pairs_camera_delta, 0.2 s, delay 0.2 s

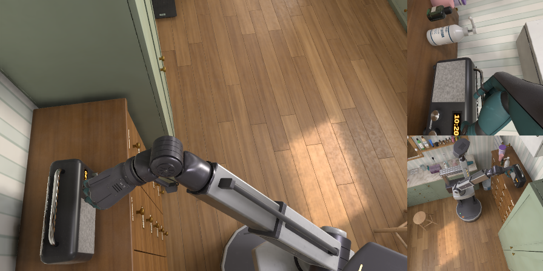R -259 135 699, -63 4 78, -58 64 -50, 29, tips 15 14 122, 15 80 123, 6 36 87, -9 32 79, -18 32 70. Camera 2205, 1 -42 -91

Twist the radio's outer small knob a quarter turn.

position x=+9 y=+2 z=+43 rotation rx=+23.0 ry=-7.1 rz=-13.9 grip=-12 thumb thumb_x=+0 thumb_y=+8 thumb_z=-1 index index_x=+0 index_y=-13 index_z=-1 middle middle_x=+0 middle_y=+0 middle_z=-1 ring ring_x=+0 ring_y=-1 ring_z=-2 little little_x=+0 little_y=+0 little_z=+1
